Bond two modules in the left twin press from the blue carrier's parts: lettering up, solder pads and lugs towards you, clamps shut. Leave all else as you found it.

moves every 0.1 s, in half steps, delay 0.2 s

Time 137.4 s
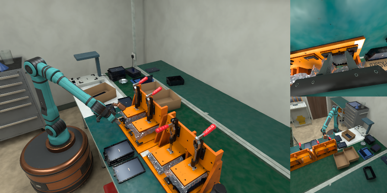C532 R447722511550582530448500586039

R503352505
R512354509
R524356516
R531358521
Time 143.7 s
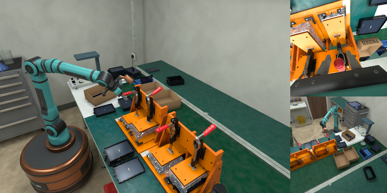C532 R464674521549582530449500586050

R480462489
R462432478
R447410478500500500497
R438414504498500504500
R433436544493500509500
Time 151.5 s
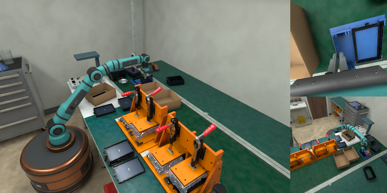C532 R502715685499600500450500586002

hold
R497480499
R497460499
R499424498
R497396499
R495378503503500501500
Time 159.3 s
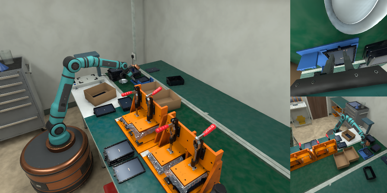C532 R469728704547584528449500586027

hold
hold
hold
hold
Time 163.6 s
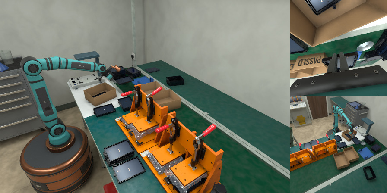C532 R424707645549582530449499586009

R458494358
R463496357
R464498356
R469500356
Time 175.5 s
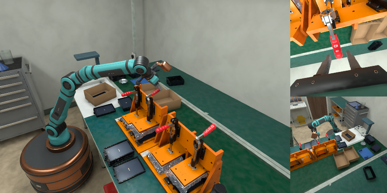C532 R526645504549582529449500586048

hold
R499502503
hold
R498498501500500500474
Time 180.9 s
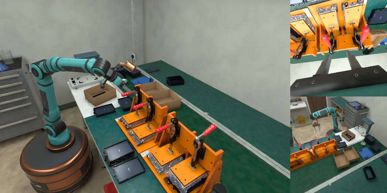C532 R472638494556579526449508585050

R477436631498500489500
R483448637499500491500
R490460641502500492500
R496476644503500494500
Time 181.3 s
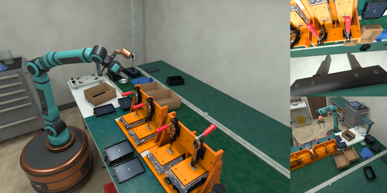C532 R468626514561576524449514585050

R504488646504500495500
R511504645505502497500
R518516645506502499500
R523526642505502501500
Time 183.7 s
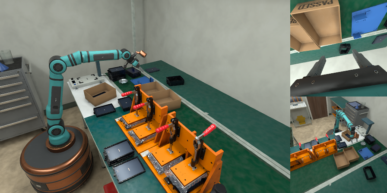C532 R493672643558576528453503588085

R520588613501498502500
R521590611501498502500
R523590610501498502500
R523590607503496501500
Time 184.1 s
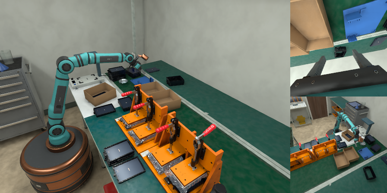C532 R497686662557577529452502588085

R523590602
R520580590
R518568575503498501500
R514550555
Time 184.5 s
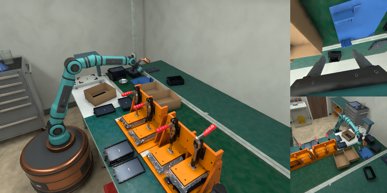C532 R501702680556577531451501587085

R509534539
R505520525
hold
R502502503
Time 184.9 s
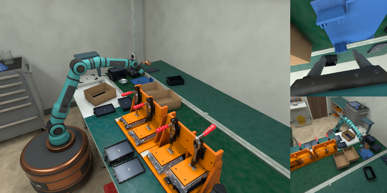C532 R504712691555577532450500587085

hold
hold
hold
R499498498
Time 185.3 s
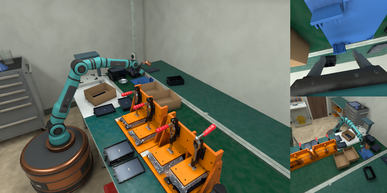C532 R504713693556577532450500587085

hold
hold
hold
hold
R500496496
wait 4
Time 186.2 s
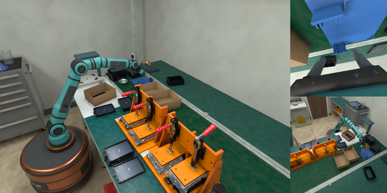C532 R504714693556577532450500587085

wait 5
R513506506501498497500
R531516517501498495500
R560534535505498493500
R578546547507500489500
R582550549507500489500
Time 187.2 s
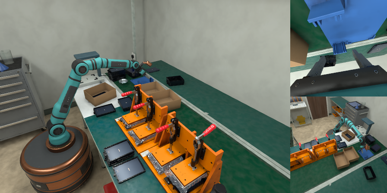C532 R507715694556576533449500586085

R569550543506500490500
R548540530
R529532518
R517520509
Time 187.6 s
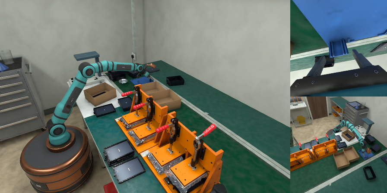C532 R520724702560572535449500586085

hold
R503504501
hold
R499500498502500499460
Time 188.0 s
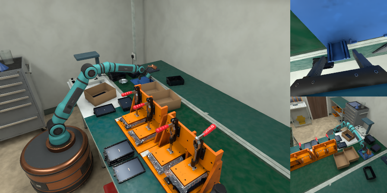C532 R523728704561571536449500586085

R499498498502500499460
R499496498500500500460
R499496498500500500460
R499496498500500500490
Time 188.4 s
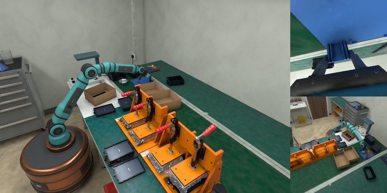C532 R523728704561570536449500586066

R499496498500500500490
R499496498500500500490
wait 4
R499490498502500496500
R496484498503500494500
R494478497507500491500
R496476498506500490500
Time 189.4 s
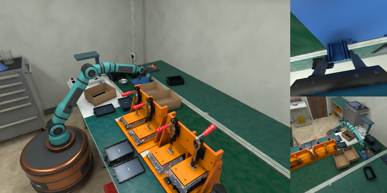C532 R523728704561571536449500586066

R515480510507500491500
R536484523503502494500
R555492535502504496500
R564492541
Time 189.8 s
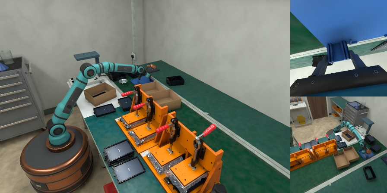C532 R523725704564566538449500586066

R564494541502504496500
R560494539502504496500
R547498528
R532504518501504497500
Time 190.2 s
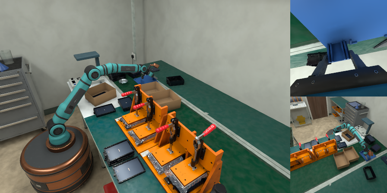C532 R533725710565566538450500586066

R517504509
R509504504
hold
R502498499500502500519
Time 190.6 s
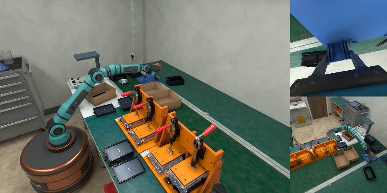C532 R539726714566566537451500587066

hold
hold
hold
hold
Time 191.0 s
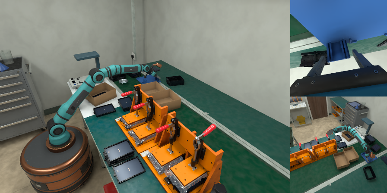C532 R540726715566566537451500587085

hold
R488484491
R471472482
R439464464
R411466448501500497500
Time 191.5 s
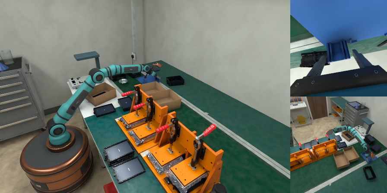C532 R540726715566566536451500587085

R388476436
R378486430502500496500
R375494429
R381498431502500499500
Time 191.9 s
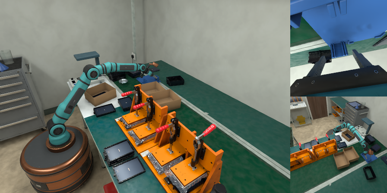C532 R528721708567565537451501587085

R401508442502500499500
R426522457
R462530478
R490532494
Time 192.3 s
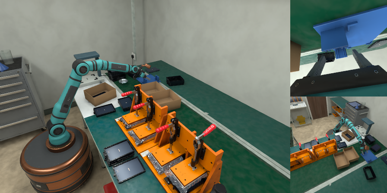C532 R508721697568563538451500587085

R503522501
R505512501
hold
hold
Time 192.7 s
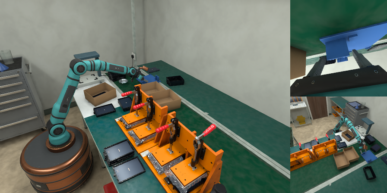C532 R504726694568563538451500587085

R500498500500500500460
R499498498500500500460
R497498499500500500460
R497496499500500500490
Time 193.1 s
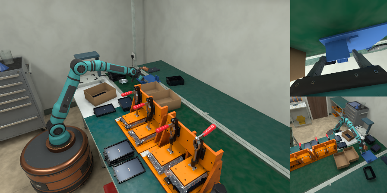C532 R504727695568563538451500587077

R497496499500500500490
R497496499500500500490
hold
hold
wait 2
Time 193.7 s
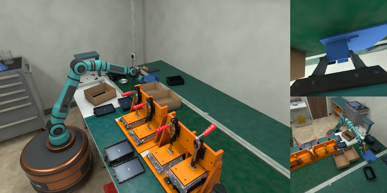C532 R504727695568563538451500587066

R499488498
R502480499501500497500
R510478506
R520480511503500494500
R536488523505500493500
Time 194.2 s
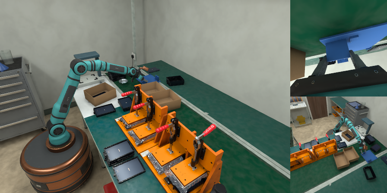C532 R504726695567564537451500587066

R549492532507502491500
R556492537507502491500
R560490539506502490500
R558492540507502489500
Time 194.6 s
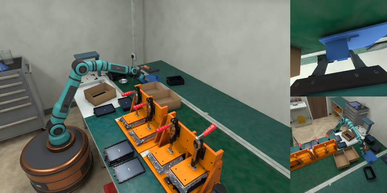C532 R509725698569561539451500587066

R560492539507502489500
R560494539507502489500
R561496541507500489500
R560492539507502489500
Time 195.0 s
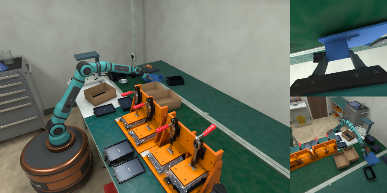C532 R519724705572557539452501588066

R560492539506502490500
R558492540507502489500
R560494539507500489500
R560494539507500489500
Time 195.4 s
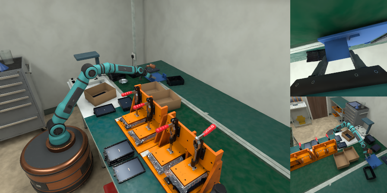C532 R529724712575552541452500588066

R560492539507500489500
R560492539506502490500
R556494537506502490500
R541502527
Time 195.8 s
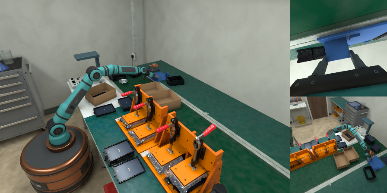C532 R539724719577547542452500588066

R525508515
R513510506
R504508500501500497500
R503508501
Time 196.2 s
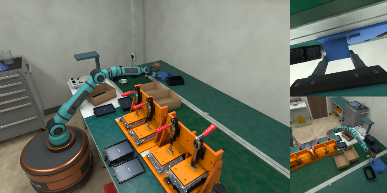C532 R547725724579543543452500588066

R503510501500500500519
hold
hold
hold
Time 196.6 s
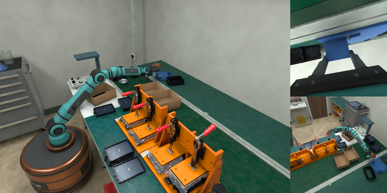C532 R547725724580542543452500588066

hold
hold
R483498491
R466492481500502500500
R440466465499502503500
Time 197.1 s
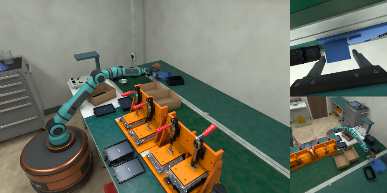C532 R548726724580542543452500588085

R421442452498504508500
R418438439500510516500
R425448431503516524500
R438462425507524531500
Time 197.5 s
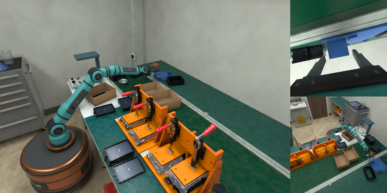C532 R540723720580543542453500588085

R446472420509530534500
R452480419510532533500
R456482417510534533500
R455482415510534533500
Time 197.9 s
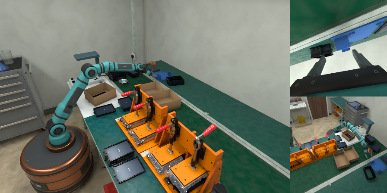C532 R529716708577554535464490593085

R457482414512534532500
R456480412512536532500
R457482411512536532500
R457480411512536532500
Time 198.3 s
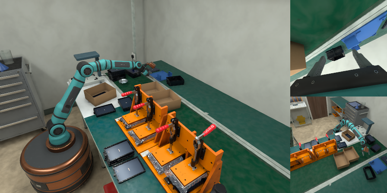C532 R522713695571566525485479597085

R455480411512536532500
R455480411512536532500
R456478410511538531475
R458478409511538531500
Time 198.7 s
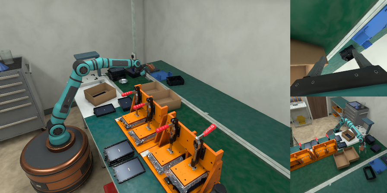C532 R514711681563576517510471595085

R456480410511538531500
R455480408509536532500
R455482408508538530500
R455484408508538530500
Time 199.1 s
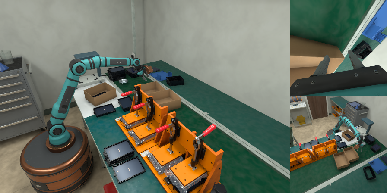C532 R507707666551585511535468588060

R455486408507538531500
R457490407507538531500
R455494408505536532500
R457502407505536532500
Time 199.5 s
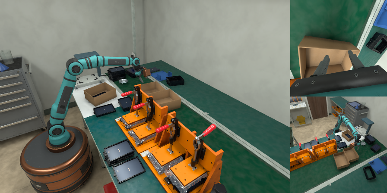C532 R500705651538592506558471576060

R458506409503536533500
R459514410502536531500
R461520414499536531495
R467524424498530529500
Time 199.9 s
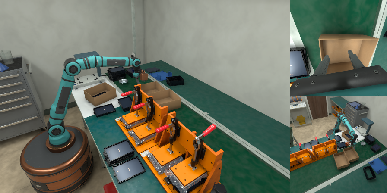C532 R492705636522598503577481561060

R474522439498526524496
R480520454498518517500
R486516469498512513500
R491508480498508508500
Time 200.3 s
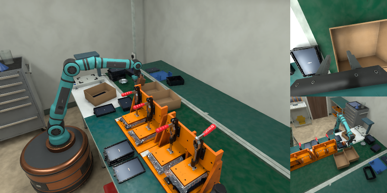C532 R486709623506600501589494546051

R496504489
hold
hold
R497498499
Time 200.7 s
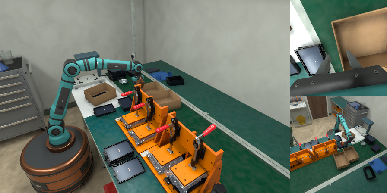C532 R485711619501600500591499541051

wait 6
R497496502
hold
hold
hold
hold
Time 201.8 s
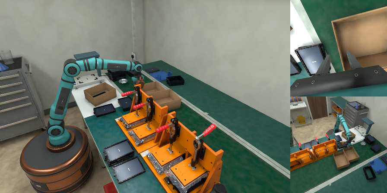C532 R485712619500600500591500541051

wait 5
R500512500
R500528500
R500552500
R502568499
R502570499
